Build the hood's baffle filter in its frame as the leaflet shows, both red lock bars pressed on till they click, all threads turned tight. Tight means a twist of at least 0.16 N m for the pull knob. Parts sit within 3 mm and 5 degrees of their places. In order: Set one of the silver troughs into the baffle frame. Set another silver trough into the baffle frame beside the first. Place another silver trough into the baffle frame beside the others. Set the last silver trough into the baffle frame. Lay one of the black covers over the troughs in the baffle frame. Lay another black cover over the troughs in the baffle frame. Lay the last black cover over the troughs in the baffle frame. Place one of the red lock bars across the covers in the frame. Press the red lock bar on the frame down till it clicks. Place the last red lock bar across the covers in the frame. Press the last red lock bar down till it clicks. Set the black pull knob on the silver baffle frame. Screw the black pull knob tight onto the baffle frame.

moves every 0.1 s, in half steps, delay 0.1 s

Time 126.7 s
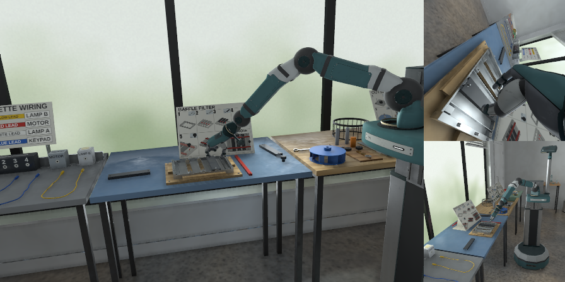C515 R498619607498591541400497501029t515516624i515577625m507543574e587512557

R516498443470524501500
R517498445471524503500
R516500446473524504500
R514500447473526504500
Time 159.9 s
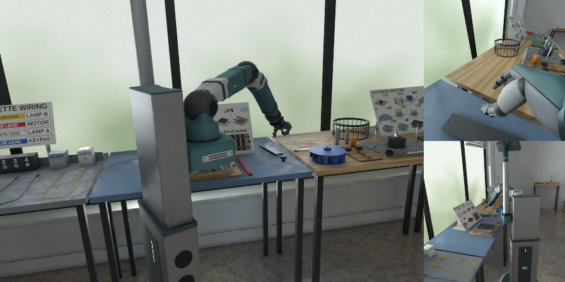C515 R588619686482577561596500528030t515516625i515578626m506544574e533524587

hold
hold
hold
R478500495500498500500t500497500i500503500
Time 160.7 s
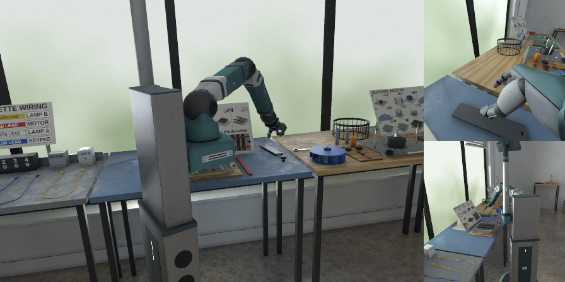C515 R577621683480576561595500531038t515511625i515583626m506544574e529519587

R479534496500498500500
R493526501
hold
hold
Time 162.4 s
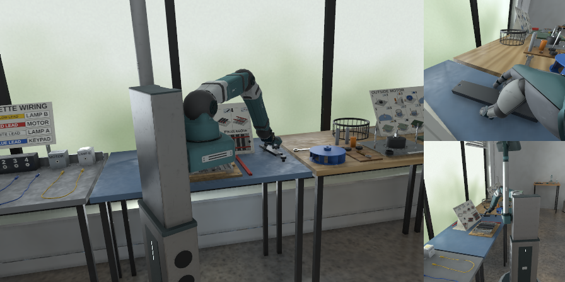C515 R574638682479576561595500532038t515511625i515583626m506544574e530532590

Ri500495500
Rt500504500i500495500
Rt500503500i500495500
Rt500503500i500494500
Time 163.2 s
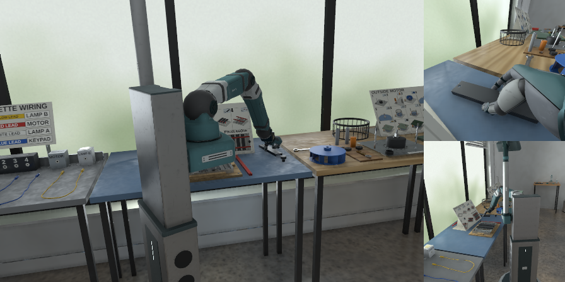C515 R574638682479576561595500532023t515520625i515572626m506544574e530532590

Rt501510498i502489497m500500497
Rt501514498i502486497
R500490500m500500497
R500472500t501514497m500500497
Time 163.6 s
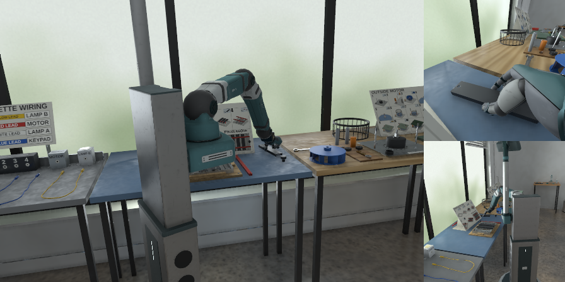C515 R574638682479576561595500532022t515520624i516570625m507544571e530532590

R500452500i501487497m500500497
R500434497m500500497
R500420500
R500410500497498500500m500500497
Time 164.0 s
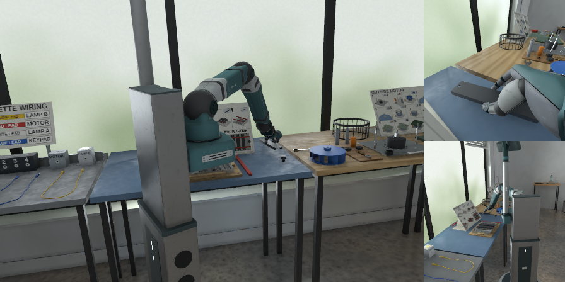C515 R574625682479576561595500532022t515521624i515570625m507544567e529521588

R498410501
R498416501494496499500m500500497
R498430501494496499500
R500446503496496498500
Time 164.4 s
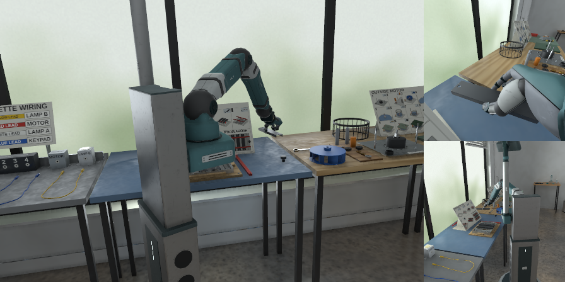C515 R574608682479578559594500534022t515521624i515570625m507544564e526509584

R498468501497498500500m500501499
R500486500
hold
hold
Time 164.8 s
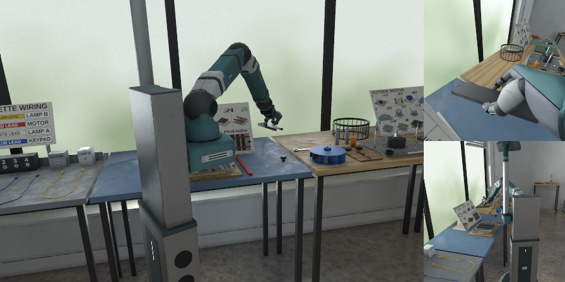C515 R574604682479579557594500534022t515521624i515570625m507545563e526506583

hold
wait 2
R498500501
hold
R500500500
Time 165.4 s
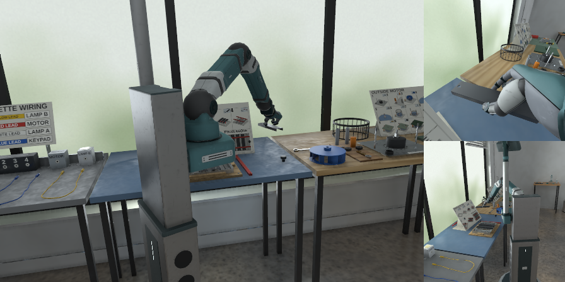C515 R574604683479579557594500535022t515521624i515570625m507545563e526506583

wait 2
B498500499
B494500497
B486500494
B478500491
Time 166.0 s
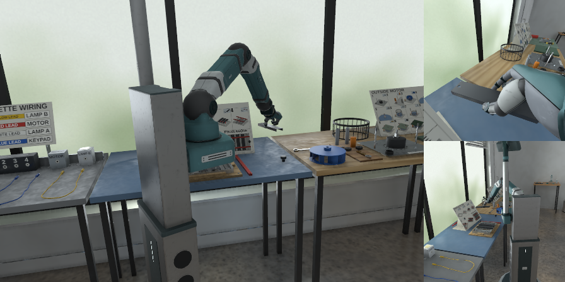C515 R574605682479579557594500534022t515521624i515570625m507545563e525506583

B470500487
B463501484
B456501481
B449501479
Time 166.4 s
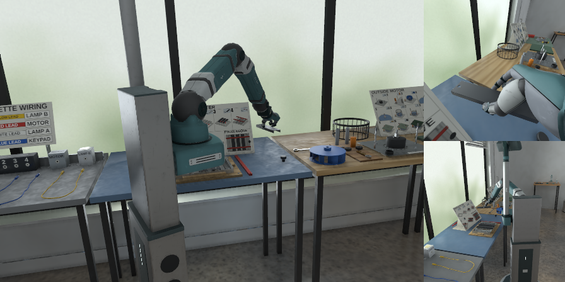C515 R569605671481579558595500530022t515521624i515570625m507545563e514506573

R499498498 B444501477
B439501474
B435502473
B430502471
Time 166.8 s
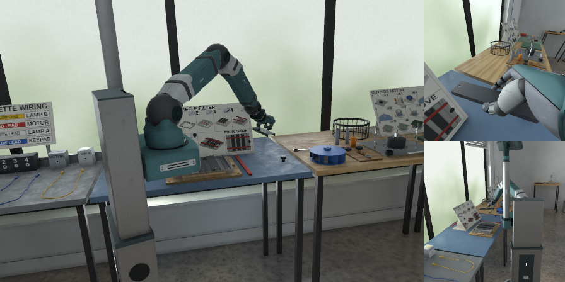C515 R560604657485579559597500525022t515521624i515570625m507545563e502506563

B427502470
R499498498 B425502470
B424502468
B424502468
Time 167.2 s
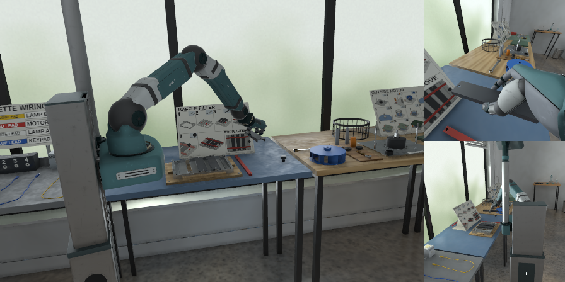C515 R546604636490579560599500516022t515521624i515570625m507545563e480506547

B424502468
B425502469
B426502470
B429502471
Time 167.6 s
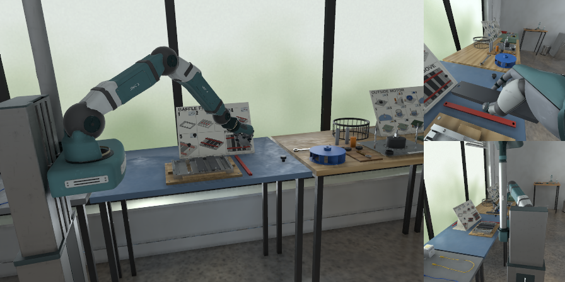C515 R526604612496579561600500506022t515521624i515570625m507545563e449506529

B433502472
B437502474
B442502476
R500500500 B448501479
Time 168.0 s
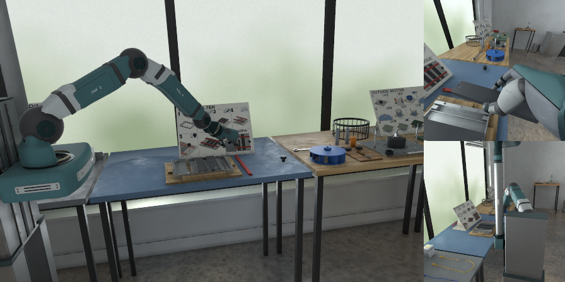C515 R510604595501579561600500498022t515521624i515570625m507545563e427506519

B454501482
R500502503 B460501484
B467501486
R500500500 B475501491
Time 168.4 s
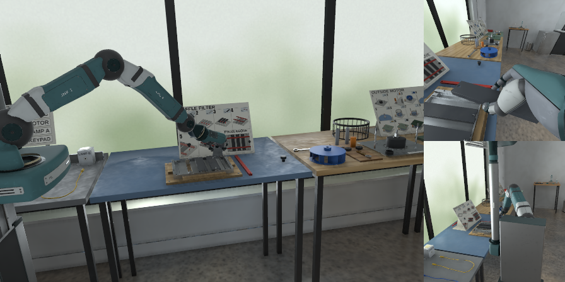C515 R498604585504579561600500493022t515521624i515570625m507545563e412506514

B483501495
B491500497
B497500503
B500500515
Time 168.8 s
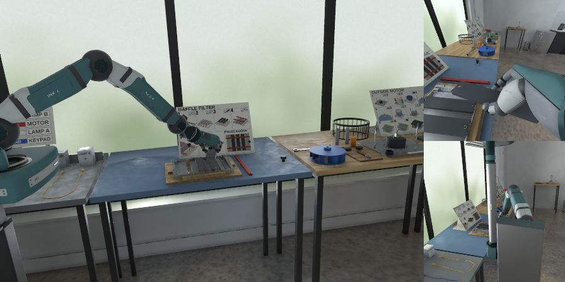C515 R493604583505579561600500492022t515521624i515570625m507545563e408506513

B501500533
R497498503 B501500549
R497498503 B500500562
R498500501 B500500569
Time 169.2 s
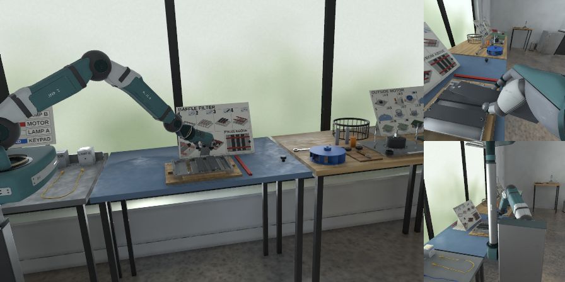C515 R481604599498579561600500502022t515521624i515570625m507545563e402506523

B500500571
B500500567
B500500558
B500500544
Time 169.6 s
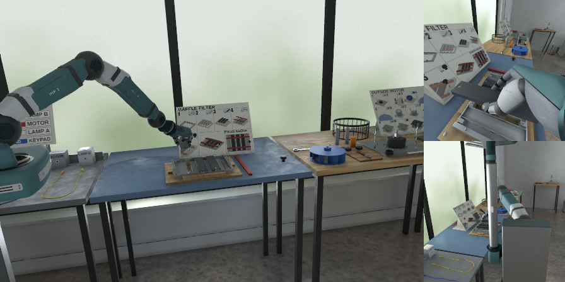C515 R453605626487579560598500522022t515521624i515570625m507545563e390506535

R502498499 B500500526
hold
R503498497t502513498
hold
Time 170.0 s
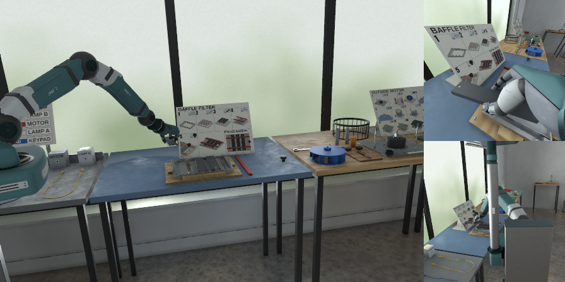C515 R442604634483579559596500528022t515521624i515570625m507545563e387506538

hold
hold
R514510489500502500500
R531522478502506499500
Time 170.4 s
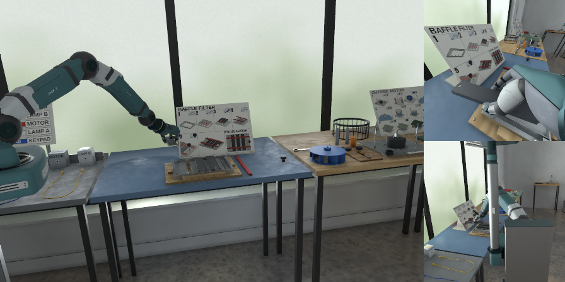C515 R443604633483579559596500528022t516521624i515570625m507545563e387506538

R549534466502508499500
R559540458500510497500
R565548453500510497500
R566550452500510497500
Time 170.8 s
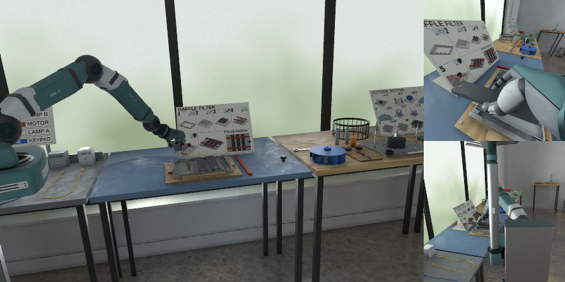C515 R453612626488579560598499522022t516521624i515570625m507545563e394512536

R556554458500510497500
R542556469
R525550483502504499500
R509540492
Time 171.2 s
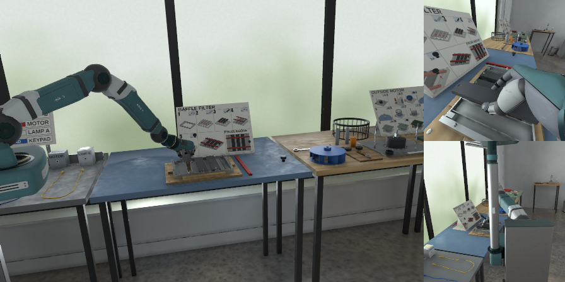C515 R463623619492579561599497516022t516521624i515570625m507545563e399521536

R503520495
R502506496
hold
R500500500500500500500
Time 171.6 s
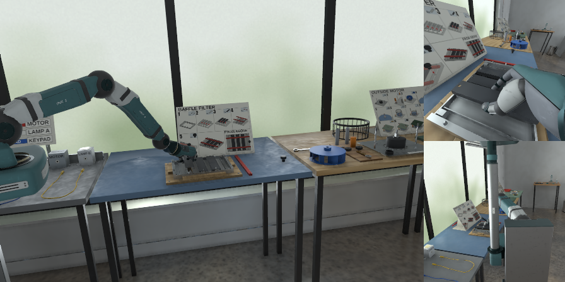C515 R464627618493579561599497515022t516521624i515570625m507545563e400523536

R500500500
R499504498499498496500
R499506498499496493500
R499510498498496494500
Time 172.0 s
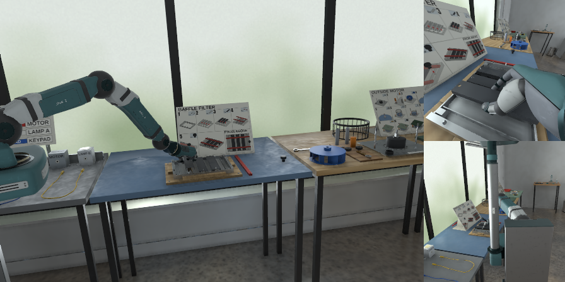C515 R464628618494579561599495517022t516521624i515570625m507545563e400523536

R500510500
R498508501
R498504501
R498504501
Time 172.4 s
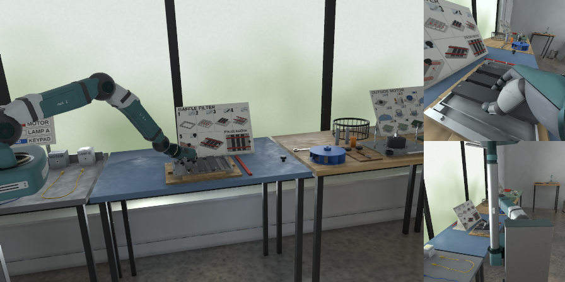C515 R464630618494580560598494518022t516521624i515570625m507545563e400525536

R501504502
R501504502
R500504500t500513498
R498506501
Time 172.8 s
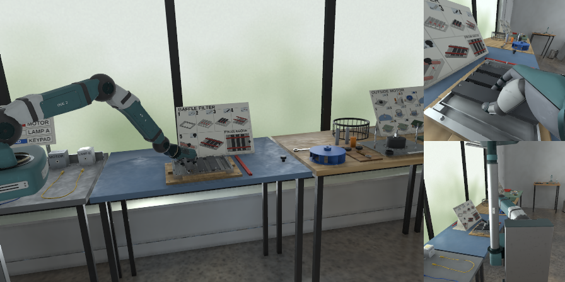C515 R464631619494580560598494518022t516520624i515570625m507545563e400526537

R498508501
R499508498
R500506497
R499504498
